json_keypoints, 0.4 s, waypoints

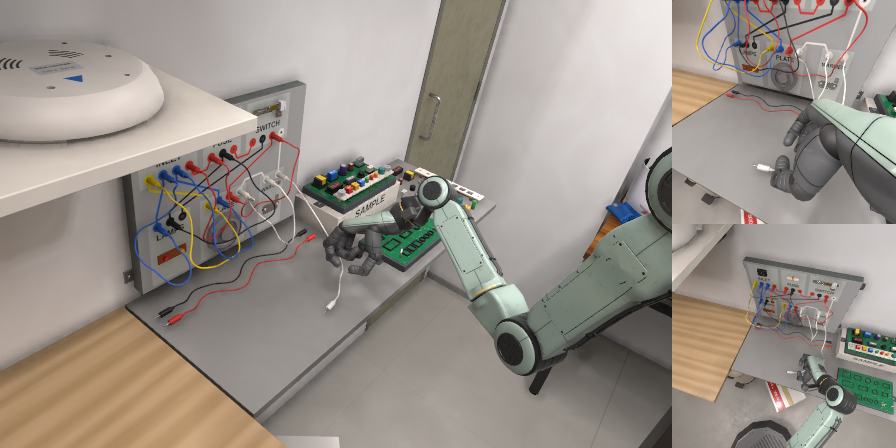R 517 270 79, -36 38 -85, 75 66 -3, 9, tips 22 36 128, 23 76 130, 8 52 90, -13 48 80. Base. Camera -302 610 790, 78 -29 -55, -26 -96 13
{"arm": {"points": [560.4, 224.9, 181.7, 506.1, 260.9, 79.9, 527.8, 279.8, 79.1], "thumb": [22.2, 36.5, 128.5], "index": [23.5, 76.3, 130.3], "middle": [8.1, 52.4, 89.6], "ring": [-13.4, 48.4, 79.9]}, "base": [0.0, 0.0, 0.000]}

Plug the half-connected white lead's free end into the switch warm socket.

{"arm": {"points": [546.6, 242.1, 134.1, 494.7, 272.3, 29.2, 514.5, 292.9, 29.3], "thumb": [22.3, 36.5, 128.5], "index": [23.4, 75.9, 130.3], "middle": [8.1, 52.5, 89.8], "ring": [-13.4, 48.4, 79.4]}, "base": [0.1, 0.0, -0.001]}
